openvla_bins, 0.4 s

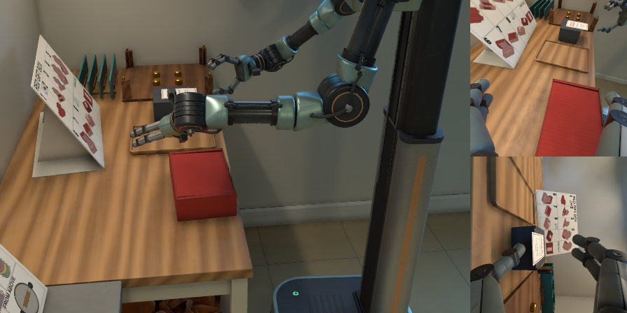R -66 -251 1866, -85 37 -39, -13 -85 -51, 71, tips 0 -45 145, 12 44 146, -12 43 147. L -158 -57 1423, -29 15 95, 93 -18 31, 126, tips 0 91 135, 12 -90 136, -12 -90 137. Base. Camera 834, 0 -87 -50

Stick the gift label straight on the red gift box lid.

108 151 142 128 127 127 83 128 142 128 128 115 128 128 115 128 128 128 128 128 128 128 255 128 116 136 128 140 136 128 141 136 128 128 128
